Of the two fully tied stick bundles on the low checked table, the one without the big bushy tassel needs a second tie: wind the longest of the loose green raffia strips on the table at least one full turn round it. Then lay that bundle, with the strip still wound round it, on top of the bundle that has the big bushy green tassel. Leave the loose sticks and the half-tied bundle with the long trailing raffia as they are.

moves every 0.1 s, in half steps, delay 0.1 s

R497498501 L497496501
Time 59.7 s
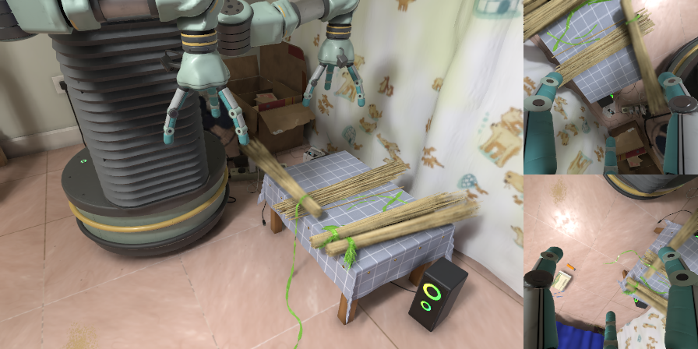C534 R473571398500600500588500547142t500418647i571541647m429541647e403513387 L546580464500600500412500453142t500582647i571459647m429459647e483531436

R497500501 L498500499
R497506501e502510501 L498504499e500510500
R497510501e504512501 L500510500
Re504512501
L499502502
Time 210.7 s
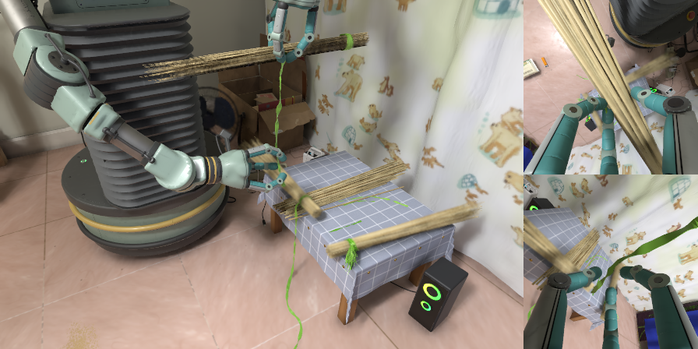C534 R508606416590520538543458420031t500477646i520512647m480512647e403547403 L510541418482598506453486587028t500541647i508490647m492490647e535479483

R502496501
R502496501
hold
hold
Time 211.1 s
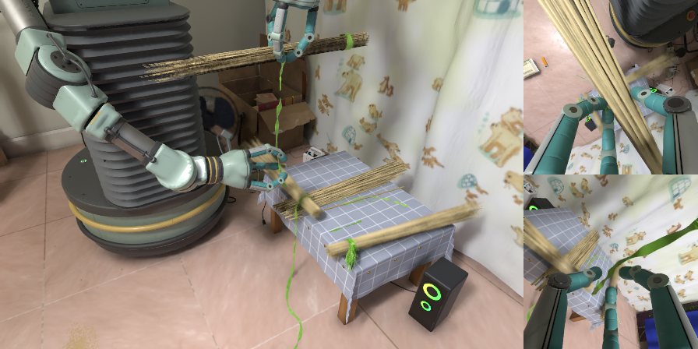C534 R509606416590520538543458420030t500477646i520511647m480512647e403547404 L510541418482598506453486587028t500541647i508490647m492490647e535479483

hold
hold
hold
hold
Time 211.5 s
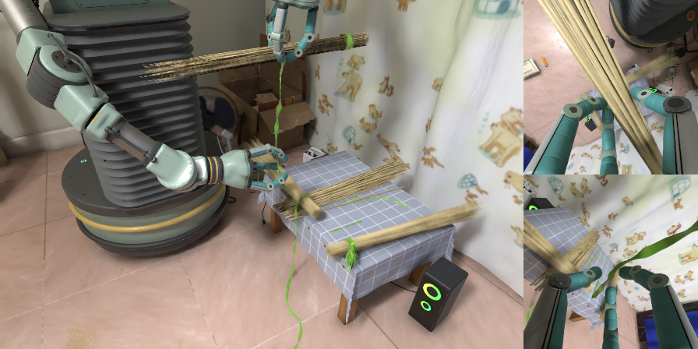C534 R509606416590520538543458420030t500477646i520511647m480512647e403547404 L510541418482598506453486587028t500541647i508490647m492490647e535479483

hold
hold
hold
hold
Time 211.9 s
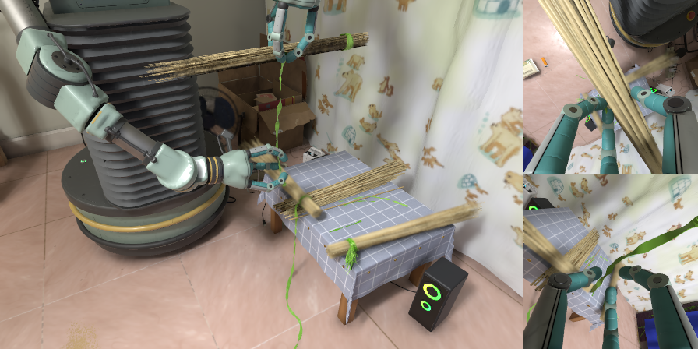C534 R509606416590520538543458420030t500477646i520511647m480512647e403547404 L510541418482598506453486587028t500541647i508490647m492490647e535479483

hold
hold
hold
hold
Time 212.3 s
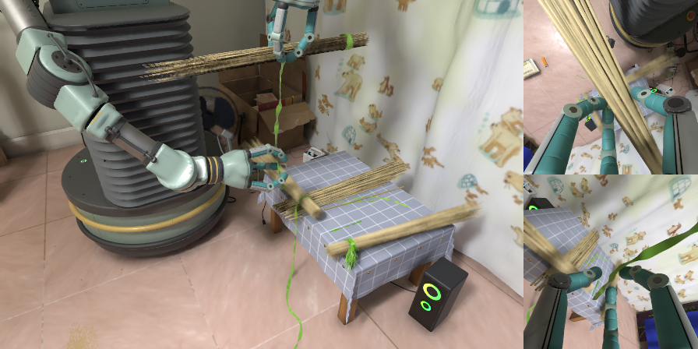C534 R509606416590520538543458420030t500477646i520511647m480512647e403547404 L510541418482598506453486587028t500541647i508490647m492490647e535479483

hold
hold
hold
hold
